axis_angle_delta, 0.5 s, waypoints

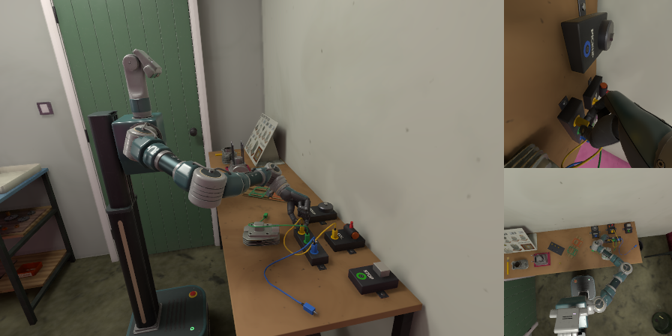R 588 -364 55, -15 -79 -59, 99 -8 -14, 0, tips 17 37 123, 16 60 125, 7 45 63, -10 43 56, -22 41 51. Base. Camera 293 -1147 581, 15 93 -35, 98 -18 -5

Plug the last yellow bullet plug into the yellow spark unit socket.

position: 0.0 0.0 0.0; rotation: -0.51 0.73 -0.45 0.1; gripper: 0.6; thumb: 0.0 -0.4 0.0; index: 0.1 0.4 0.1; middle: 0.0 0.0 0.1; ring: 0.0 0.0 0.0; little: 0.0 0.0 0.0
base: 0.0 0.0 0.0
